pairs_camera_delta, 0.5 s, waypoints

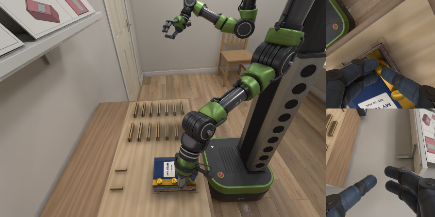R 19 -428 928, -68 63 -38, -22 -67 -71, 11, tips 0 -14 145, 12 14 147, -12 14 147. L 92 254 592, 15 72 68, -61 61 -50, 3, tips 0 9 142, 12 -11 146, -12 -11 147. Base. Camera 1452, -7 -78 -62

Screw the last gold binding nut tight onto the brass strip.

R: position x=-1 y=+1 z=-1 thumb thumb_x=+0 thumb_y=+0 thumb_z=+0 index index_x=+0 index_y=+0 index_z=+0 middle middle_x=+0 middle_y=-1 middle_z=+0 | L: position x=+0 y=-2 z=+0 rotation rx=-0.1 ry=-0.6 rz=-0.6 grip=+17 thumb thumb_x=+0 thumb_y=+12 thumb_z=+3 index index_x=+0 index_y=-9 index_z=+0 middle middle_x=+0 middle_y=-9 middle_z=+0 | base forward=+0 left=+0 turn_left=+0.0
